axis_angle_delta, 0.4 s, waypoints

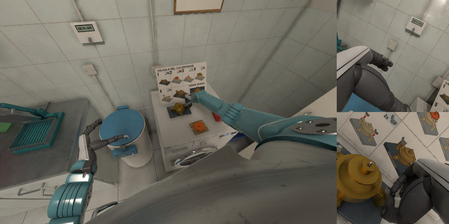R 558 -432 57, 3 -1 -100, 98 -19 3, 4, tips 18 32 106, 18 59 109, 6 43 74. L 388 79 334, 54 -77 -33, -84 -54 -12, 96, tips 15 12 123, 21 -106 124, 4 -106 125. Base. Camera 86 -33 725, 56 -27 -78, -44 -90 0

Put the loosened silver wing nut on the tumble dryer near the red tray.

right position: 0.0 0.0 0.0; rotation: -0.87 -0.38 -0.31 0.2; gripper: 0.0; thumb: 0.0 0.3 -0.1; index: 0.1 -0.5 -0.3; middle: 0.0 0.0 -0.2
left position: 0.0 0.0 0.0
base: -0.1 0.0 0.0
